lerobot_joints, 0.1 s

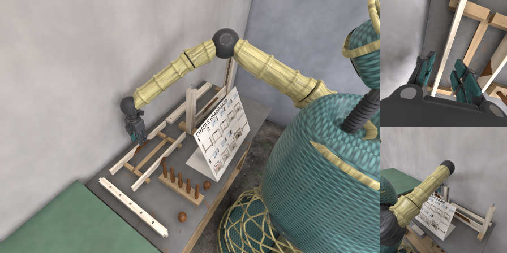R joints 112 -8 48 73 129 59 -33, 786 227 86, 0 -1 -100, -100 -7 0, 46. Torso joints 556. Base. Camera 163 590 919, 42 -53 -74, -78 -63 2
{"j1.pos": 112.3, "j2.pos": -7.6, "j3.pos": 48.3, "j4.pos": 73.2, "j5.pos": 129.4, "j6.pos": 59.1, "j7.pos": -33.1, "grip.pos": 41, "t1.pos": 556.3, "forward.pos": 0.0, "left.pos": 0.0, "turn_left.pos": 0.0}

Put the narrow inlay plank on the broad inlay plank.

{"j1.pos": 110.4, "j2.pos": -8.2, "j3.pos": 47.0, "j4.pos": 72.7, "j5.pos": 128.7, "j6.pos": 57.4, "j7.pos": -32.9, "grip.pos": 41, "t1.pos": 556.1, "forward.pos": 0.0, "left.pos": 0.0, "turn_left.pos": 0.0}
